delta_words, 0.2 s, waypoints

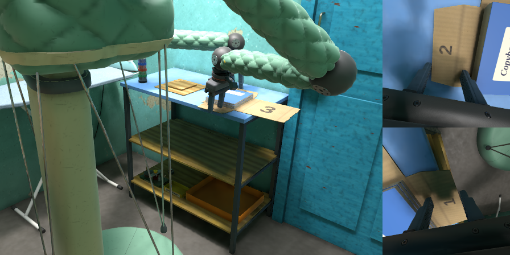R 107 512 1366, -9 99 14, -68 4 -73, 51. L 225 512 1622, 10 99 -14, -68 -4 -73, 55. Base. Camera 1215, 1 40 91, 100 -2 0

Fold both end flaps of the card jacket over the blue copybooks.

R right 2 up 3 away 1 tipaway 5 ccw 2 tipleft 6 close 1 L left 2 up 2 near 2 tipnear 5 ccw 2 tipright 6 close 1 B500500500
